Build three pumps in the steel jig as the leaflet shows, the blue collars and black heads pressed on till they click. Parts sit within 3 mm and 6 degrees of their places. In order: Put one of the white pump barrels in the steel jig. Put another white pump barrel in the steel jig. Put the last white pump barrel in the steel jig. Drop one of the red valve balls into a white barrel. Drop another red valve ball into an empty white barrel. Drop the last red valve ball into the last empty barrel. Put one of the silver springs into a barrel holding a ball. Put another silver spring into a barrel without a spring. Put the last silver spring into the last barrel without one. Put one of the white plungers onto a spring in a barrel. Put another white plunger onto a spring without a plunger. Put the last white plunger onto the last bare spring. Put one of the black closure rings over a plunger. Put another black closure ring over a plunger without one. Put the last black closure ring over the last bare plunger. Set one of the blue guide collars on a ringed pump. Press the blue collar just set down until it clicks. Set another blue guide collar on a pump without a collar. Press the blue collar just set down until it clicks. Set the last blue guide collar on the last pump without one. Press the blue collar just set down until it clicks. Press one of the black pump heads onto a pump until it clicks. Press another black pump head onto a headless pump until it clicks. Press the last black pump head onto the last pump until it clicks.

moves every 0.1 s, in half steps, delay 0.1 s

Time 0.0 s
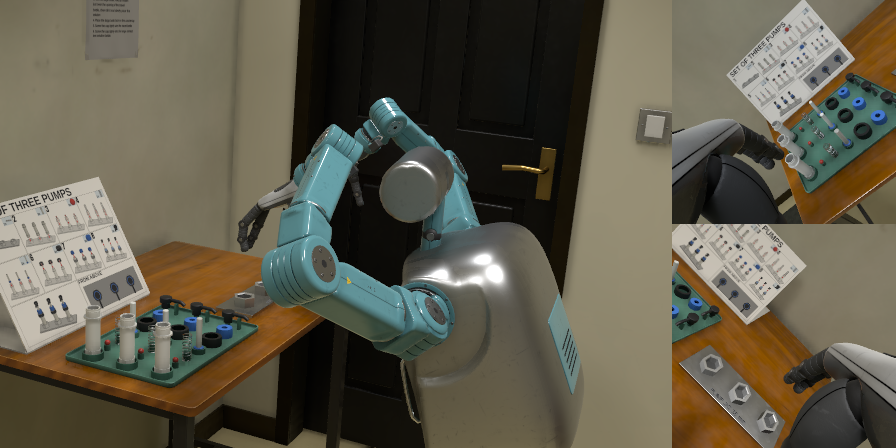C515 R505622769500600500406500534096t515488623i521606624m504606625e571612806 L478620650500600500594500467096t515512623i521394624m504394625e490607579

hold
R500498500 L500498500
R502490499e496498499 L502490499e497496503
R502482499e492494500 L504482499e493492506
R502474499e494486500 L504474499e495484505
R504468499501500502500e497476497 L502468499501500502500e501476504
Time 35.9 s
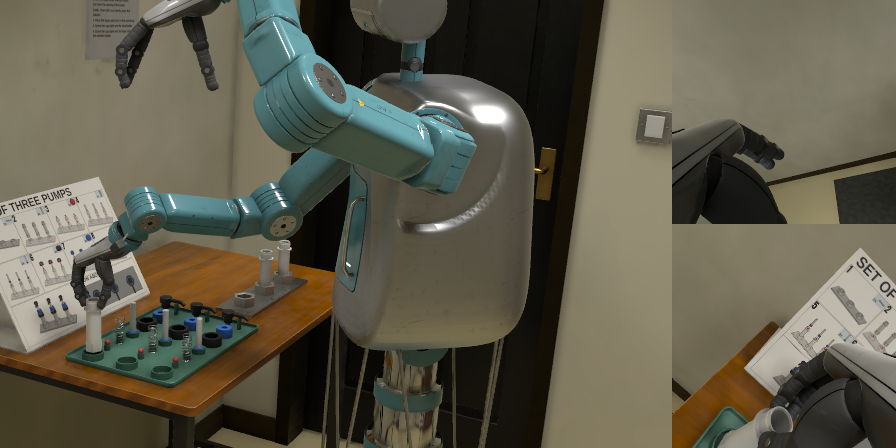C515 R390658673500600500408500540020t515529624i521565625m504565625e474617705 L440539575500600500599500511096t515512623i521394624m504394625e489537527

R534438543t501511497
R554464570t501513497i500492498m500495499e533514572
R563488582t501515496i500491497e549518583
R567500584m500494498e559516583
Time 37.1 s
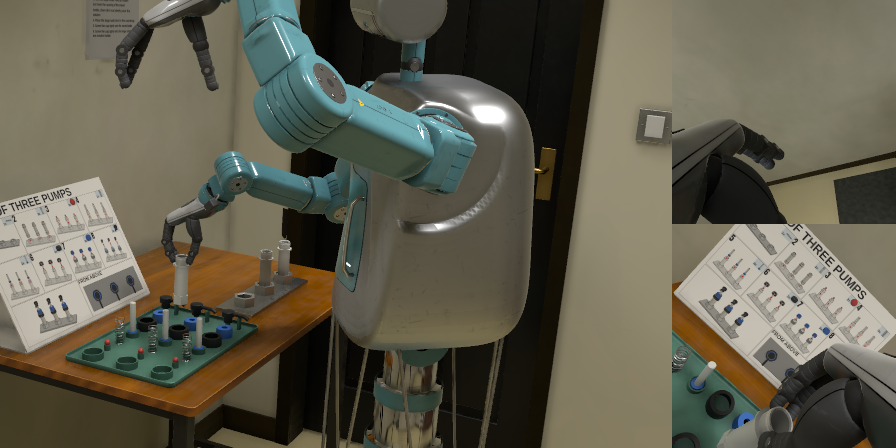C515 R425649718500600500408500540020t515529624i522564625m504564625e508617748 L440539575500600500599500511096t515512623i521394624m504394625e489537527

R565506584e588446558
R565506582e591444546
R565508582
R565510582
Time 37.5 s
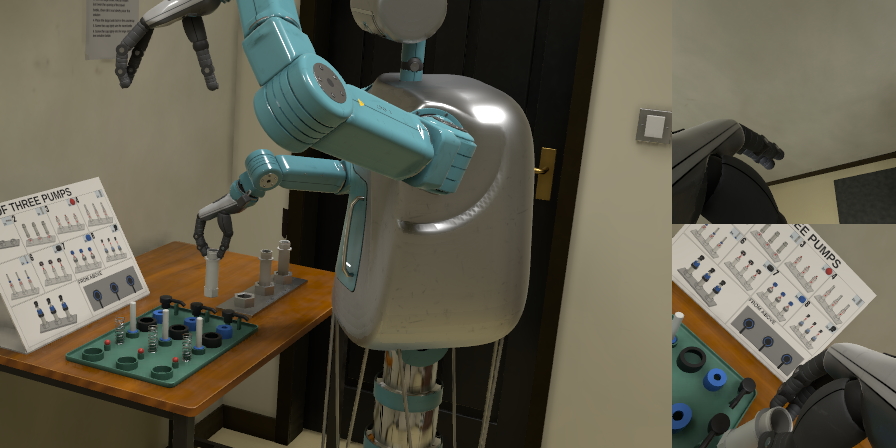C515 R442650738500600499408500540020t515529624i522564625m504564625e528605761 L440539575500600500599500511096t515512623i521394624m504394625e489537527

R562510579
R557512572
R543514553
R526514534502500500500
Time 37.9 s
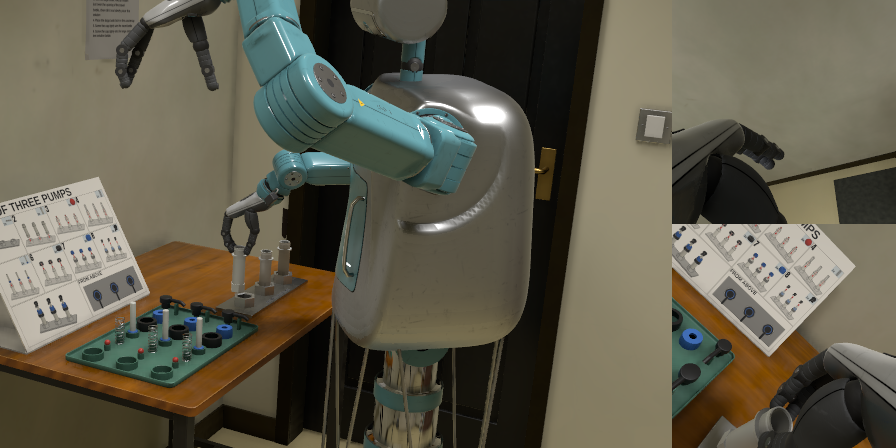C515 R454652754500600499408500540020t515529624i522564625m504564625e546597762 L441539575500600500599500511096t515512623i521394624m504394625e489537527

R511510516
hold
hold
hold
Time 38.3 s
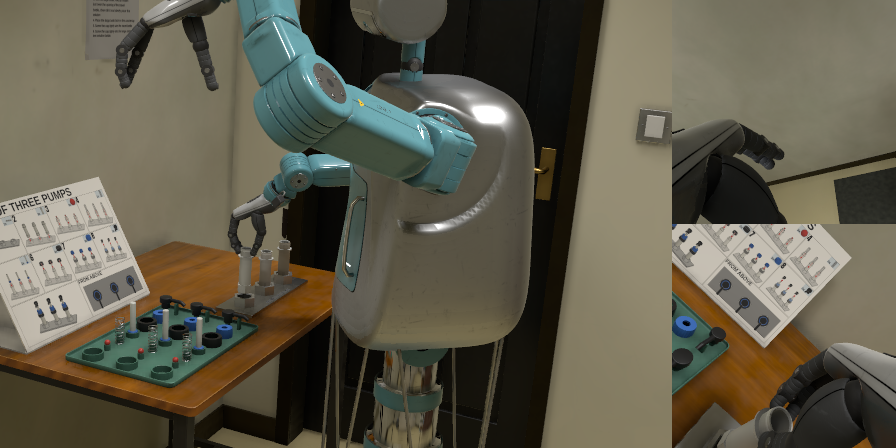C515 R456654757500600500408500539020t515529624i522564625m504564625e551596761 L440539575500600500599500511096t515512623i521394624m504394625e489537527

R500502500500504498500
R500504500500506498500
R500506500502506500500
R500506498502506500500
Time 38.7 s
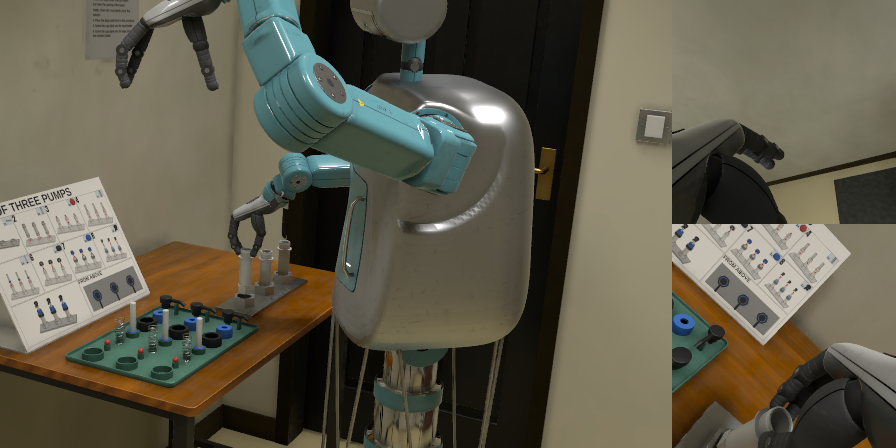C515 R456654757500600500409500542020t515529624i522564625m504564625e550597761 L440539575500600500599500511096t515512623i521394624m504394625e489537527

R500504498500506498500
R500506500500506498500
R500514500
R500524500500502500500
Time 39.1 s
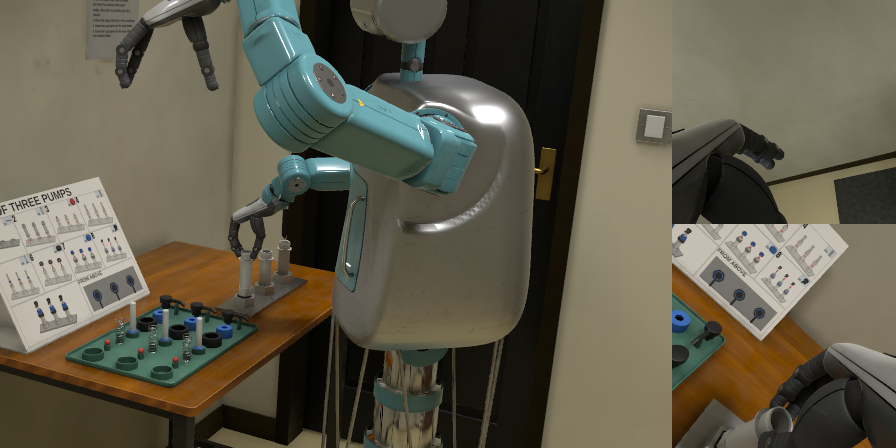C515 R457656757501600501411500546020t515529624i522564625m504564625e549599760 L440539575500600500599500511096t515512623i521394624m504394625e488537527

R500528500e496506497
R500526500
R500516500
R500506498
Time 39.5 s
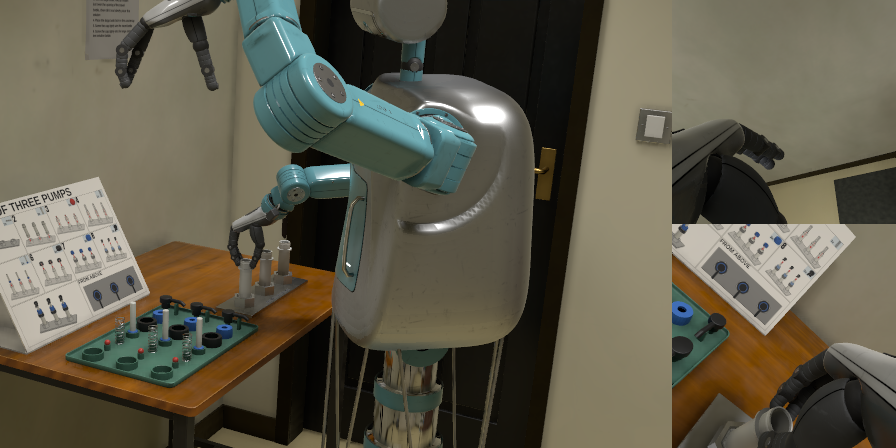C515 R457661757501600501411501546020t515529624i522564625m504564625e549601759 L440539575500600500599500511096t515512623i521394624m504394625e488537527

Rt503515496i499491498
R500500500
Rt502511497i499493498m500496498
Rt500504499i500497499m500498499
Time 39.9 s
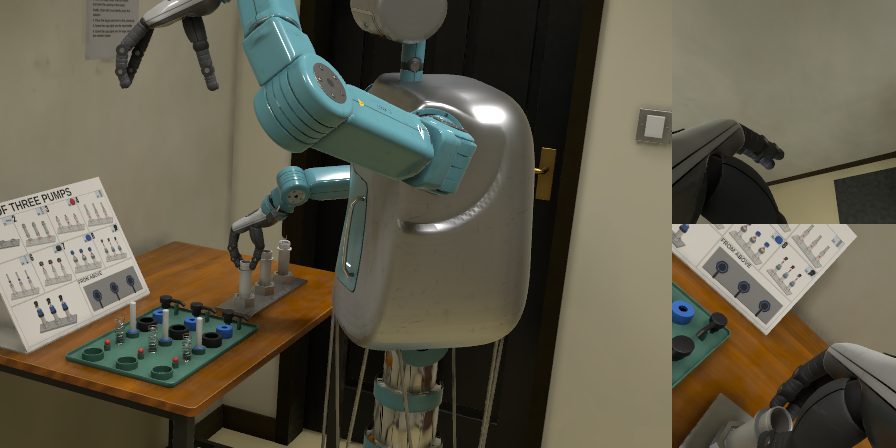C515 R456662757501600501411501546020t516530624i522564625m504564625e549601759 L440539575500600500599500511096t515512623i521394624m504394625e489537527

Rt499499500i500500499m500501500
Rt499499500i500501500m500501500
Rt500499500i500502500m500502500
Rt500498500i500503500m500503500
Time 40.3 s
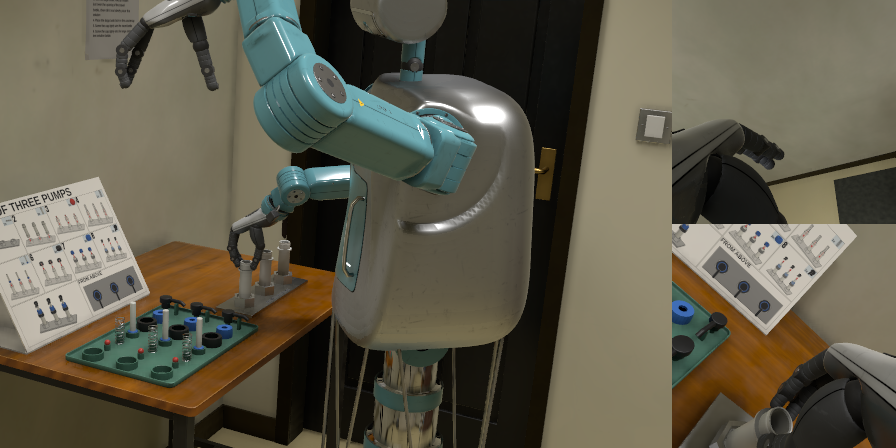C515 R457662757501600501411501546023t515527624i522566625m504566625e549601759 L440539575500600500599500511096t515512623i521394624m504394625e489537527

Rt500496500i500504500m500504500
Ri500502500
Rm500502500
hold
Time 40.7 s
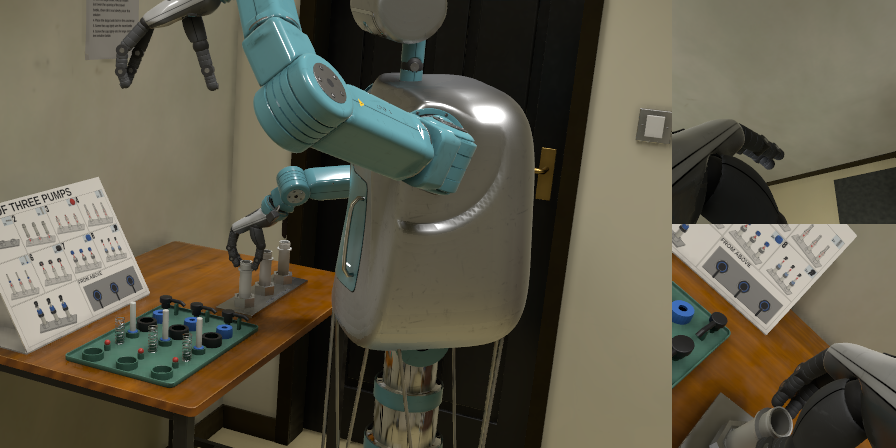C515 R457662757501600501411501546030t515524624i522569625m504569625e549601759 L440539575500600500599500511096t515512623i521394624m504394625e489537527

R500498500i500501500
R500482500
R499466496t500503500i499499500m500497500
R493460474t500505500i499496500m500495500
R486462448
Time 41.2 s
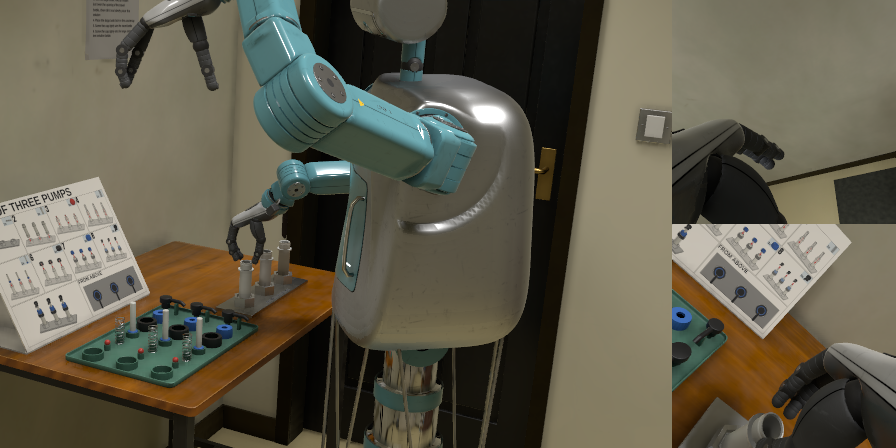C515 R456657756501600501411501547029t515525624i521569625m504569625e549600759 L441539575500600500599500511096t515512623i521394624m504394625e489537527

R479482422500498500500t500503500i500496500m500497500
R473504407t500502500i500499500
R471514400500498500500t501507498i500497499m500497499
R471514399t500501500i500501500m500499500e439552470
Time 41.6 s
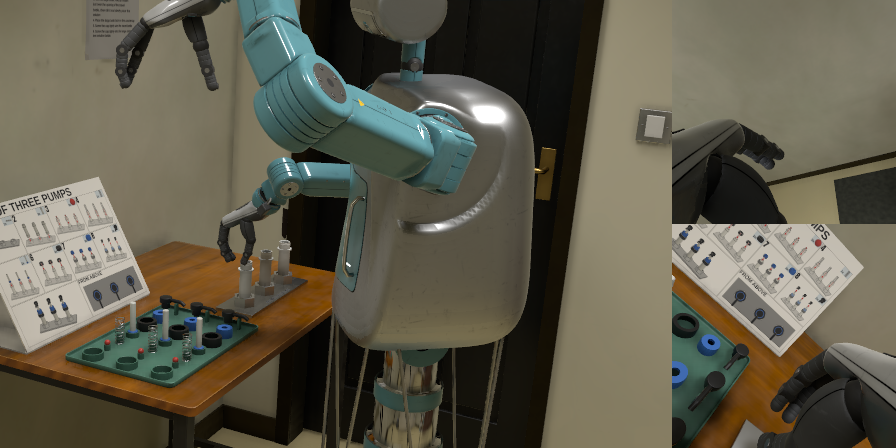C515 R451655739501600501411500546021t515529624i521565625m504565625e542605758 L440539575500600500599500511096t515512623i521394624m504394625e488537527

R471514397498496502500t500505499i500497500m500498500
R473516399t500497501i500501501m500501501
R473516399i500500501
R471516399498498500500t500497501
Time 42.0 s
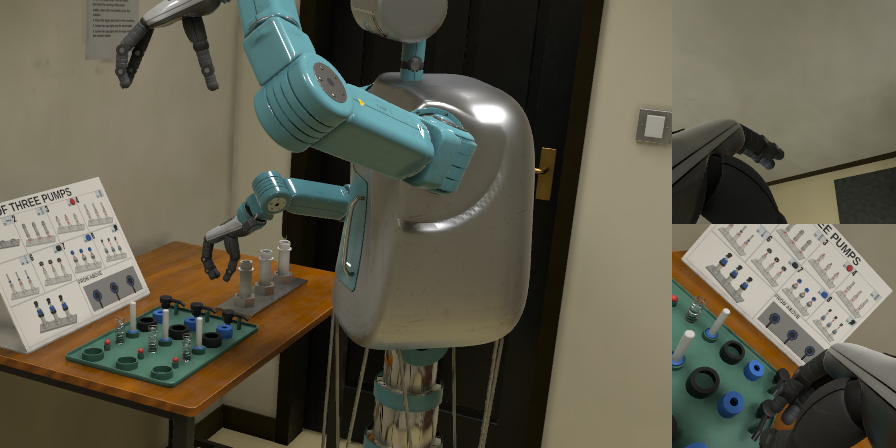C515 R446657720500600501410500544016t515532624i521564625m504563625e529617749 L441539575500600500599500511096t515512623i521394624m504394625e489537527

R471516399500496500500
R473516399500496500500
R473516399e451532425
R473518401498496502500
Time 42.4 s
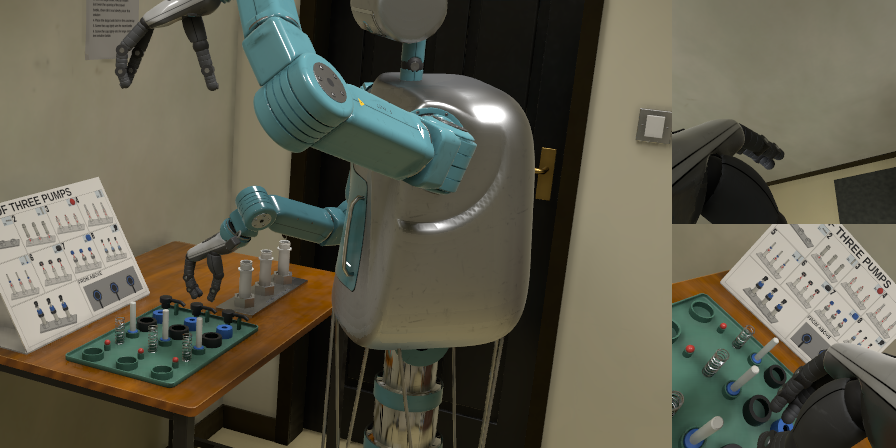C515 R440661698501600501409500542020t515529625i521565626m504564626e518628733 L440539575500600500599500511096t515512623i521394624m504394625e489537527

R472526403
R474534405498496500500
R477548420
R484556438
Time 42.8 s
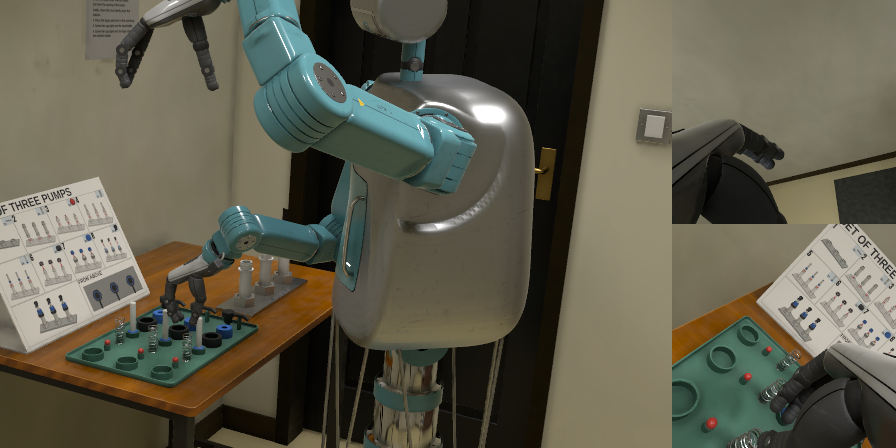C515 R434666677500600500409500540020t515529625i521565626m504564626e509632716 L440539575500600500599500511096t515512623i521394624m504394625e489537527

R491552464e492502476
R497538485e490498500
R498522498e494498509
Re499500506
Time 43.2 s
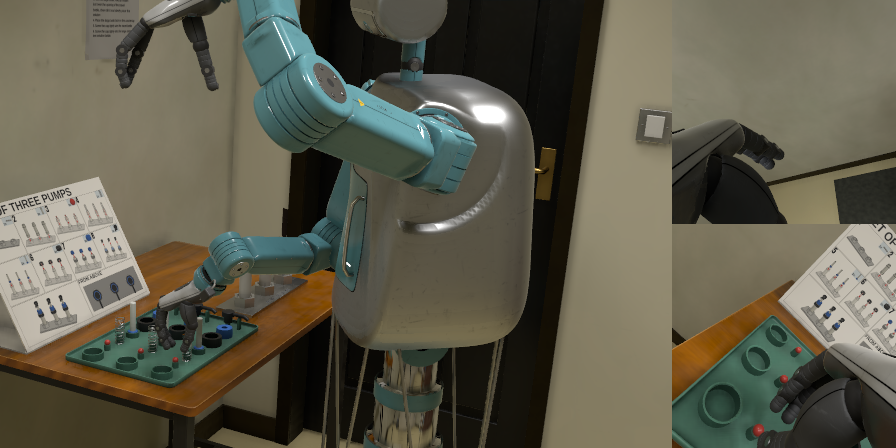C515 R431677668500600500408500540020t515529625i521565626m504564626e506633710 L440539575500600500599500511096t515512623i521394624m504394625e489537527

hold
hold
R502512500
R502522500
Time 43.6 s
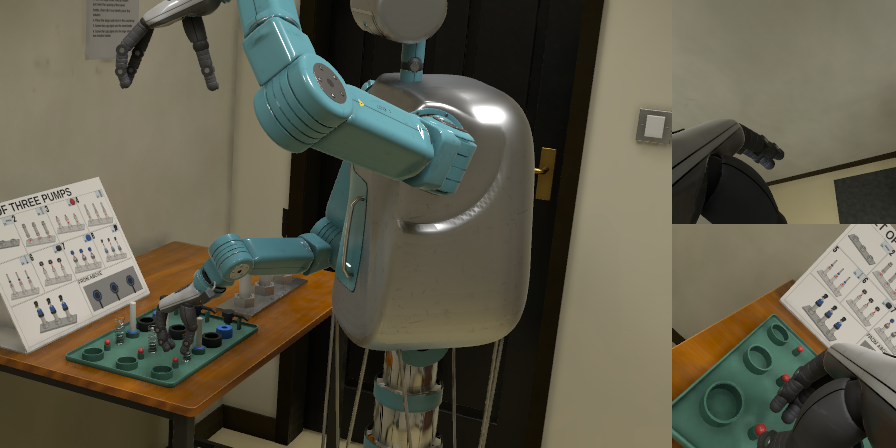C515 R431678668500600500408500540020t515529625i521565626m504564626e506633710 L440539575500600500599500511096t515512623i521394624m504394625e489537527

R502526498
R500522498
R500514500
hold
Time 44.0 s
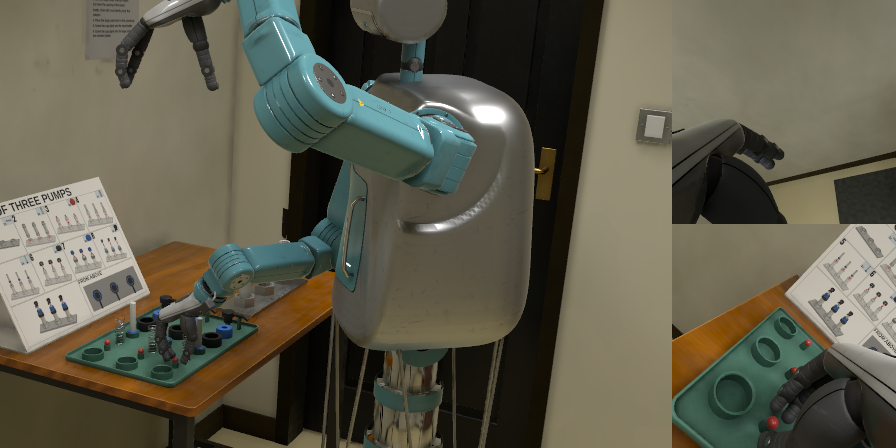C515 R432683668500600500408500540020t515529625i521565626m504564626e507633710 L440539575500600500599500511096t515512623i521394624m504394625e488537527

hold
Rt500504500i500496500m500496500
Rt500506500i500494500m500494500
Rt500506500i500493500m500494500
Rt500505500i500493500m500494500
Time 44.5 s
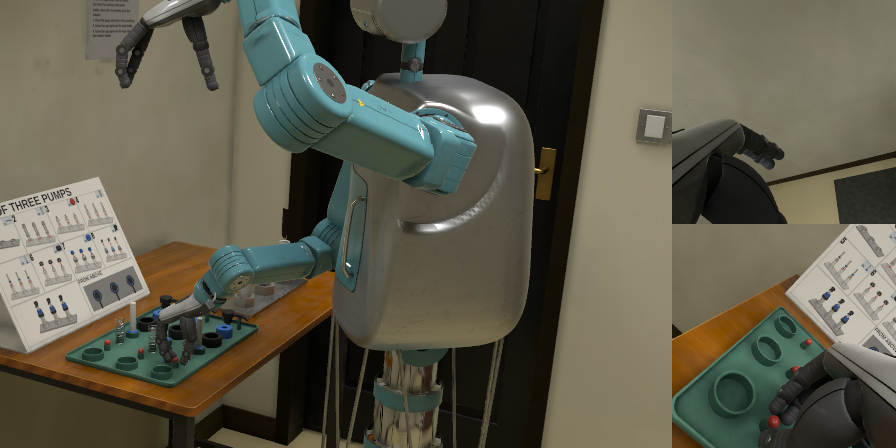C515 R432683668500600500408500540014t515532625i521562626m504561626e507633710 L440539575500600500599500511096t515512623i521394624m504394625e488537527

Rt500505500i500493500m500494500
Rt500500499i500498499m500494499
Rt500503499i500494498m500499499
Rt501508498i500492497m500500499
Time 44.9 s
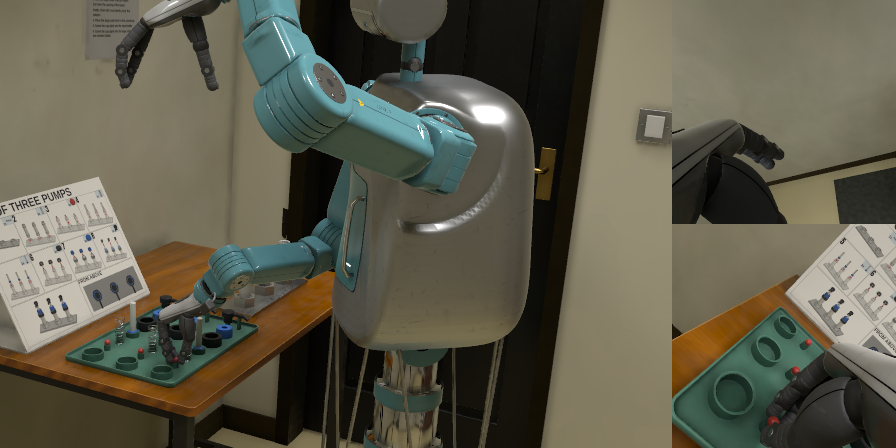C515 R432683668500600500408500540005t515535625i521558627m504553626e507633710 L440539575500600500599500511096t515512623i521394624m504394625e488537527

Rt501512497i499490497m501499499
Rt502512496
R500498500t502512496i499489496m500497499
R500482500m500498499
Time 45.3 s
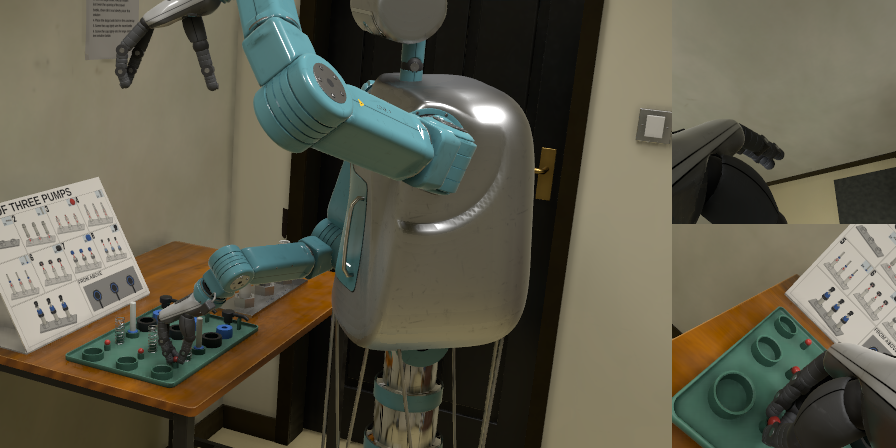C515 R432683668500600500408500540003t514537624i521557627m504553625e507633710 L440539575500600500599500511096t515512623i521394624m504394625e488537527

R502460502t503511497
R502434509
R507416518e492494519
R513410537e495492536
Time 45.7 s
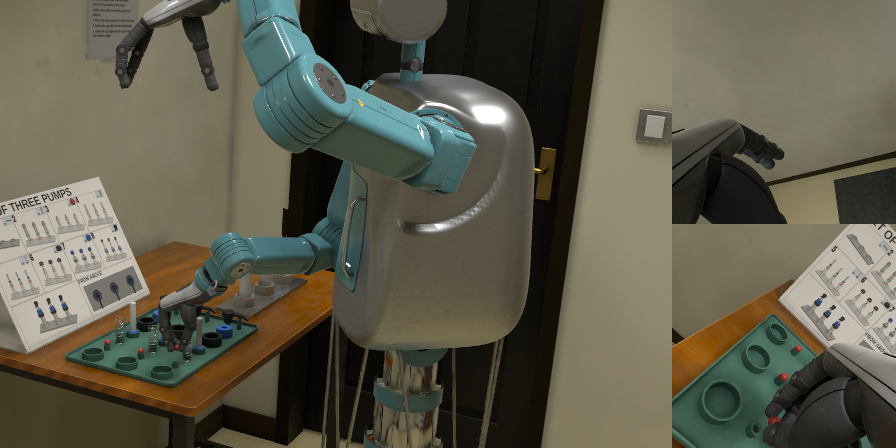C515 R432677668500600500408500540002t514537624i522556626m504552624e507633711 L440539575500600500599500511096t515512623i521394624m504394625e488537527

R519418561
R527440581
R531460594502500500500
R533480602t505511496i498489496
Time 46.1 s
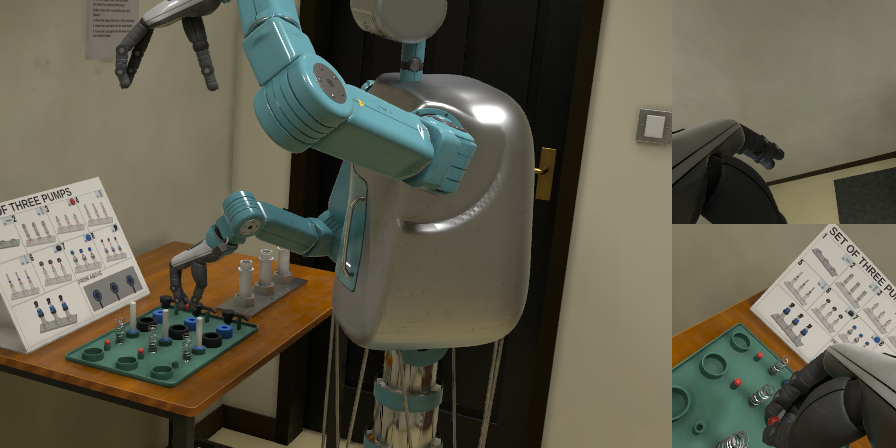C515 R436658680500600499408500540002t514537625i522556626m504552624e508631721 L440539575500600500599500511096t515512623i521394624m504394625e489537527

R534492607e555466592
R534498607e561456595
R535500605e564446590
R535500605
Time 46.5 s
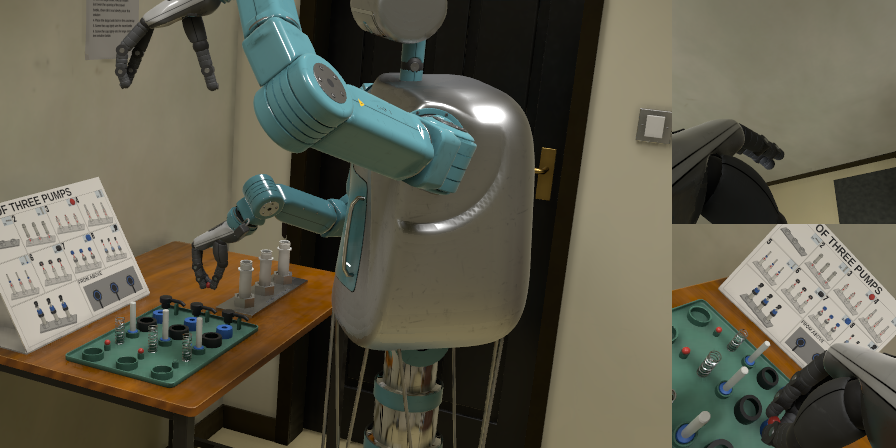C515 R443655703500600500408500540002t515537624i522557626m504552624e520624740 L440539575500600500599500511096t515512623i521394624m504394625e489537527

R535498605
R535500605
R535500605
R534498607
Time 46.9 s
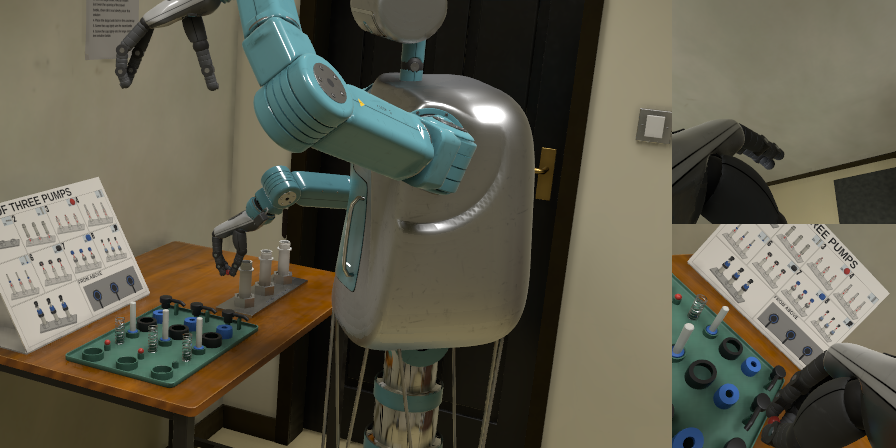C515 R450655723500600500408500540002t515537624i521557626m504552624e535609757 L440539575500600500599500511096t515512623i521394624m504394625e489537527

R534498607
R534500607
R534500607e559458499
R534498607e556482483
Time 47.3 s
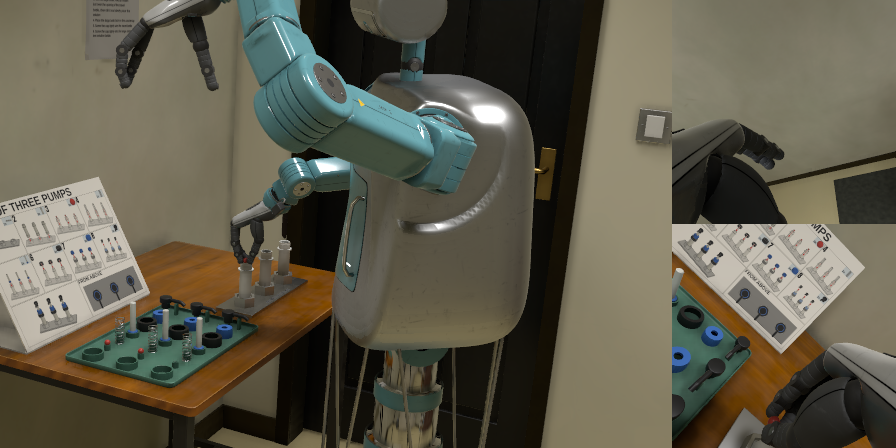C515 R458655748500600500408500540002t515537624i521557626m504552624e549595762 L441539575500600500599500511096t515512623i521394624m504394625e489537527

R536498607e550504471
R536500607e538512471
R536500605e525516474
R535500605e512522478
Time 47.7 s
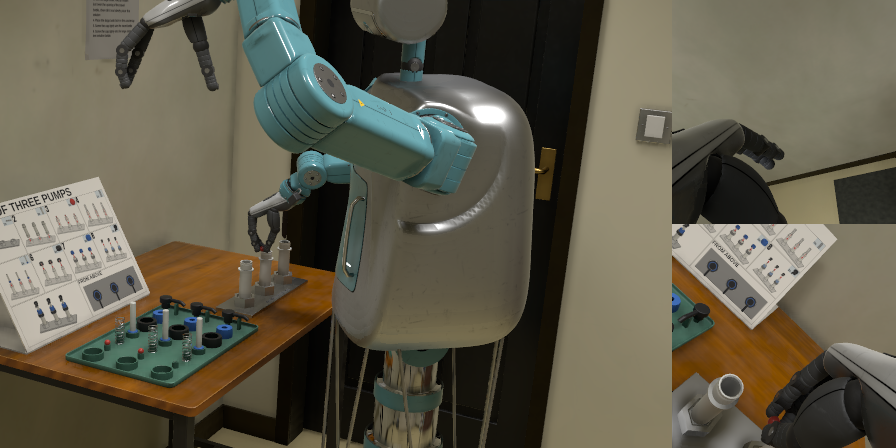C515 R466655771500600500408500540002t515537624i521557626m504552624e560593758 L441539575500600500599500511096t515512623i521394624m504394625e489537527

R535502605e501528482
R533504600e491520492
R529506589e489502506
R521510567
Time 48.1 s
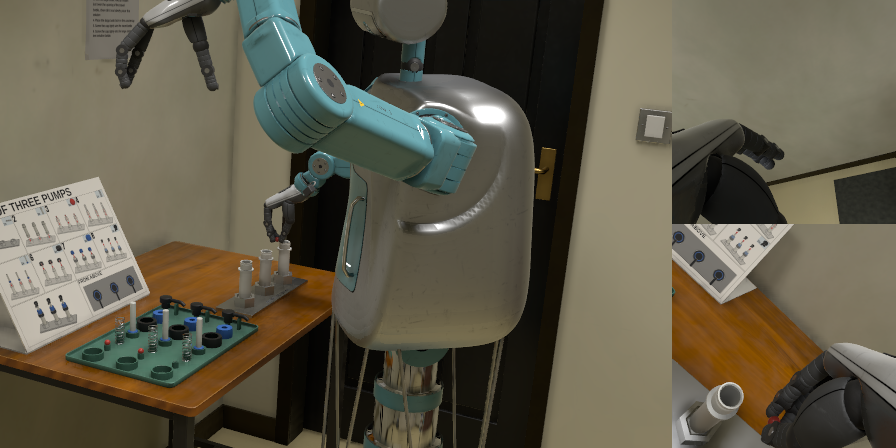C515 R473655793500600499408500540002t515537624i521557626m504552624e561597755 L440539575500600500599500511096t515512623i521394624m504394625e489537527

R514512542
R506508520
hold
Rm500500501
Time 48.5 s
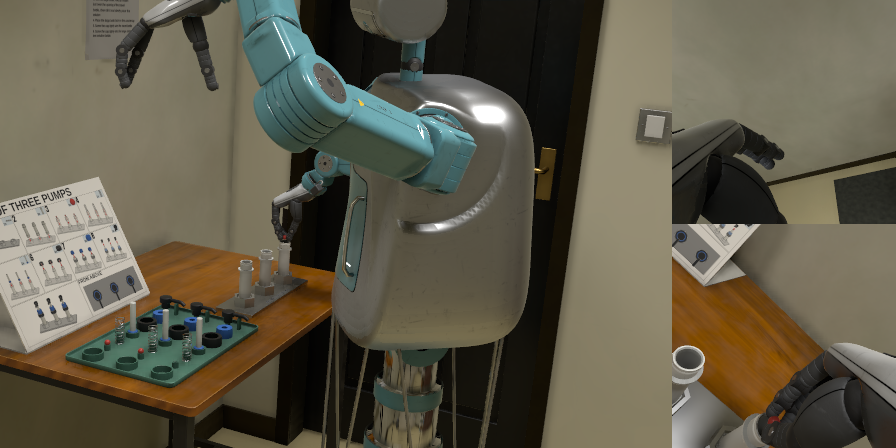C515 R477657803500600500408500540002t515537624i521557626m504552624e559597757 L440539575500600500599500511096t515512623i521394624m504394625e489537527

hold
R500500500
hold
Rt503509498i499491497
